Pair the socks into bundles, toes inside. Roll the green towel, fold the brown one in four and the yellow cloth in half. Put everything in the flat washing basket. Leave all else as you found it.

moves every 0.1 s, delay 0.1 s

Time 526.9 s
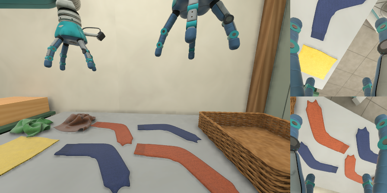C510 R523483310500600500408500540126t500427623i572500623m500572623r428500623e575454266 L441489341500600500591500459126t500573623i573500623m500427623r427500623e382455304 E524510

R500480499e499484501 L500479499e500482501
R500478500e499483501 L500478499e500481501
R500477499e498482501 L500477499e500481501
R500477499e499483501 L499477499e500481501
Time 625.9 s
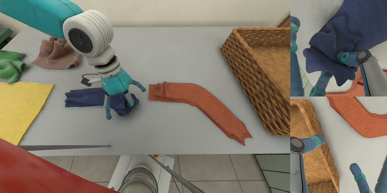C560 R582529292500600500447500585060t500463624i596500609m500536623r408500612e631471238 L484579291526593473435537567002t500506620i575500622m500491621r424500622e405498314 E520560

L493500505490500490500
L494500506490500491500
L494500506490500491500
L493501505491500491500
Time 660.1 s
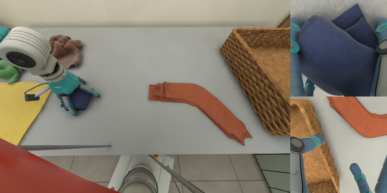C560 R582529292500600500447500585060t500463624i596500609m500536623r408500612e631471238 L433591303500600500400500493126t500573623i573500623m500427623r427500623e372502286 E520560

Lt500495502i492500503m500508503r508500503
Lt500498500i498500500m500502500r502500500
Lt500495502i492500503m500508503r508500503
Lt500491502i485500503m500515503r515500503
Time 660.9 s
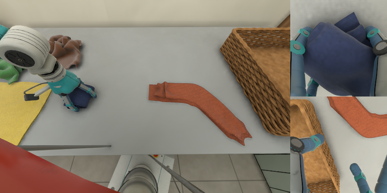C560 R582530292500600500447500585060t500463624i596500609m500536623r408500612e631471238 L434590303501600500400501493094t500554627i552500628m500448628r452500628e372502286 E520560

Lt500488497i478500495m500522495r517500495
Lt500482493i479500489m500521489r517500490
Li489500493m500511493r509500494
Lt500482496i489500496m500511496r510500497
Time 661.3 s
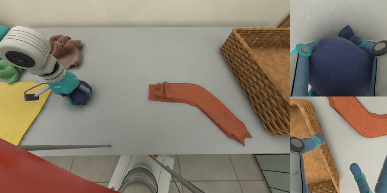C560 R582529292500600500447500585060t500463624i596500609m500536623r408500612e631471238 L433591303500600500400500493038t500530622i521500620m500479620r479500620e372502286 E520560

Lt500492499i498500501m500502501r502500501
Lt500497501i501500502m500499502r499500502
Lt500511503i512500504m500488504r488500504
Lt500527503i529500504m500471504r470500504
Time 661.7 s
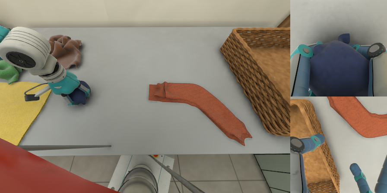C560 R582529292500600500447500585060t500463624i596500609m500536623r408500612e631471238 L433591303500600500400500493036t500526623i523500622m500476622r477500622e372502286 E520560

Lt500535501i538500502m500463502r462500502
Lt500527499i536500499m500470499r465500498
Li531500496m500481497r475500496
Li522500495m500492498r491500498
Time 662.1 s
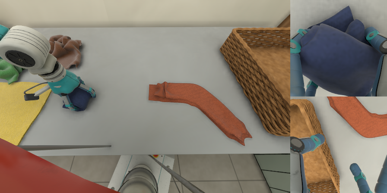C560 R582529292500600500447500585060t500463624i596500609m500536623r408500612e631471238 L433591303500600500400500493106t500560624i561500624m500441624r438500623e372502286 E520560

Li512500496r499500500
Lt500501500i497500501
Li491500502
Lt500498500i489500502m500502500r504500500
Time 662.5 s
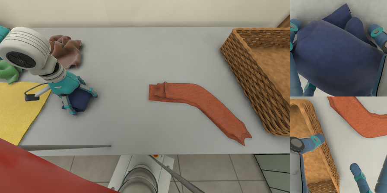C560 R582529292500600500447500585060t500463624i596500609m500536623r408500612e631471238 L433591303500600500400500493110t500562623i569500621m500438623r437500623e372502286 E520560

Lt500498500i495500501m500501500r501500500
Lt500495500i491500502m500509501r509500501
Lt500499500i497500501m500501500r502500500
Lt500497501i490500501m500508501r509500501
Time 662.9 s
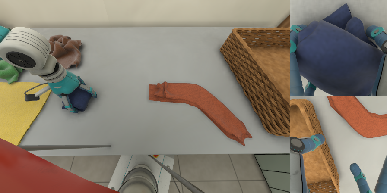C560 R582529292500600500447500585060t500463624i596500609m500536623r408500612e631471238 L433591303500600500400500493102t500558623i559500624m500443624r443500624e372502286 E520560

Lt500495501i487500501m500511501r511500501
Lt500491500i484500500m500515500r514500500
Lt500486499i479500498m500521498r520500498
Lt500487499m500517498r516500498
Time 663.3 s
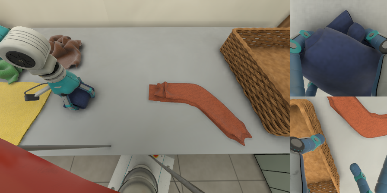C560 R582529292500600500447500585060t500463624i596500609m500536623r408500612e631471238 L433591303500600500400500493079t500549624i543500624m500457624r457500624e372502286 E520560

Lt500490499r510500498
Li496500499m500504499r503500499
Lt500501500i503500500m500496500r496500500
Lt500508500i512500501m500488501r488500501
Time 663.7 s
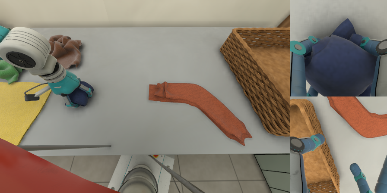C560 R582529292500600500447500585060t500463624i596500609m500536623r408500612e631471238 L433591303500600500400500493061t500540623i534500622m500466622r465500622e372502286 E520560

Lt500511500i517500501m500483501r484500501
Lr487500500
Lr492500500
Lm500496500
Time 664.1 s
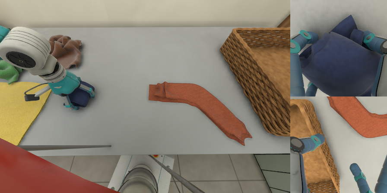C560 R582529292500600500447500585060t500463624i596500609m500536623r408500612e631471238 L433591303500600500400500493086t500551623i549500623m500451623r451500623e372502286 E520560

hold
Lt500497500i498500500m500502500r502500500
Lt500493500i492500500m500508500r508500500
Lt500489500i487500499m500514499r514500499
Lt500490500i487500499m500513499r514500499
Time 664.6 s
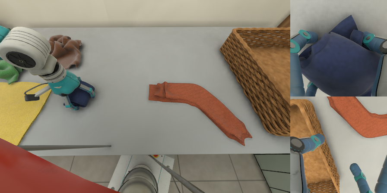C560 R582529292500600500447500585060t500463624i596500609m500536623r408500612e631471238 L433591303500600500400500493080t500547623i547500623m500453623r453500623e372502286 E520560

Lt500492499i490500499m500510499r511500499
Lt500493499m500506499
hold
Lt500500501i501500500m500499500r499500500
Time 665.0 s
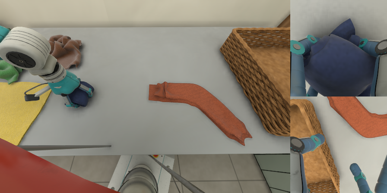C560 R582529292500600500447500585060t500463624i596500609m500536623r408500612e631471238 L433591303500600500400500493058t500536622i536500622m500465622r466500622e372502286 E520560

Lt500505501i505500501m500494501r494500501
Lt500508501i508500501m500492501r491500501
hold
hold
hold
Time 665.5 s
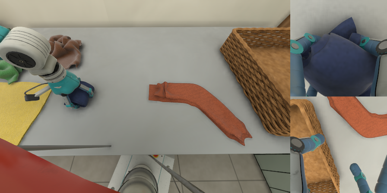C560 R582529292500600500447500585060t500463624i596500609m500536623r408500612e631471238 L433591303500600500400500493070t500542623i542500623m500459623r459500623e372502286 E520560

hold
Lt500499500i499500500m500501500r501500500
Lt500494499i491500499m500508499r509500499
Lt500489498i484500497m500516497r516500497
Lt500486497i481500496m500519496r519500496
Lt500489498m500514497r514500497
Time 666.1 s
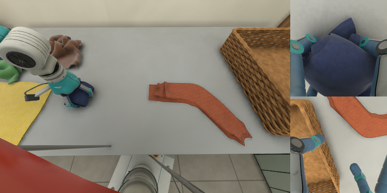C560 R582529292500600500447500585060t500463624i596500609m500536623r408500612e631471238 L433591303500600500400500493061t500538622i536500622m500464622r464500622e372502286 E520560

Lt500494500i494500500m500506500r506500500
Lr501500501
Lt500501501i503500502m500497502r497500502
Lt500505501i507500502m500493502r492500502
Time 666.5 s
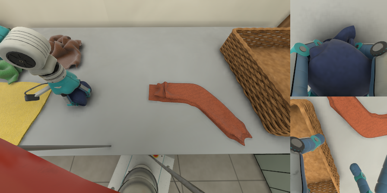C560 R582529292500600500447500585060t500463624i596500609m500536623r408500612e631471238 L433591303500600500400500493039t500528621i525500621m500475621r475500621e372502286 E520560

Lt500507502i509500502m500490502r490500502
Li509500501
Li508500501
Li507500501
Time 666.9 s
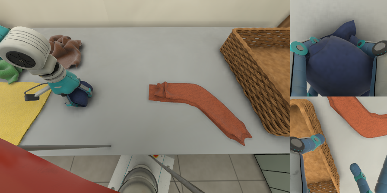C560 R582529292500600500447500585060t500463624i596500609m500536623r408500612e631471238 L433591303500600500400500493055t500534623i533500623m500466623r466500623e372502286 E520560

hold
Lt500498499i501500500m500501500r501500500
Lt500494499i493500499m500507499r507500499
Lt500490497i487500497m500513497r513500497
Lt500489497i483500496m500516496r516500496
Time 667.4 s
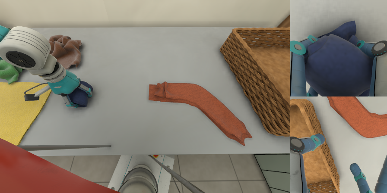C560 R582529292500600500447500585060t500463624i596500609m500536623r408500612e631471238 L433591303500600500400500493050t500531623i533500622m500468623r469500623e372502286 E520560

Li489500497m500511497r510500497
Lt500497500i496500500m500504500r504500500
Lt500500501i500500501m500499501r499500501
Lt500501502i502500502m500498502r498500502
Lm500498501r498500501
Li501500501m500498501r498500501
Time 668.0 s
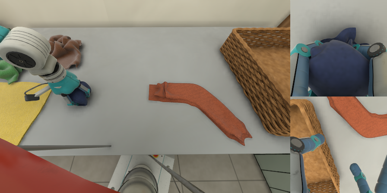C560 R582529292500600500447500585060t500463624i596500609m500536623r408500612e631471238 L433591303500600500400500493035t500524622i524500622m500476622r477500622e372502286 E520560

Li501500501
hold
Lr499500501
Li501500501m500499501
L499498500r499500501
L499494500
L500489500
L500485501
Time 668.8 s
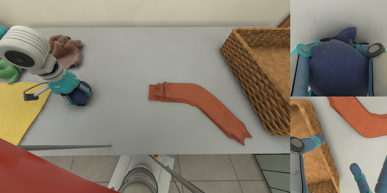C560 R582529292500600500447500585060t500463624i596500609m500536623r408500612e631471238 L433590303500600500400500493037t500524622i526500623m500474623r475500623e372502286 E520560

L500484502
L500483503
L500482503
L500481504
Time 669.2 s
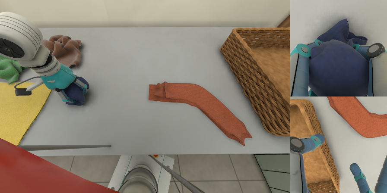C560 R582529292500600500447500585060t500463624i596500609m500536623r408500612e631471238 L433583304500600500400500493037t500524622i526500623m500474623r475500623e370497288 E520560

L500480504
L500479506
L499478509
L500476512
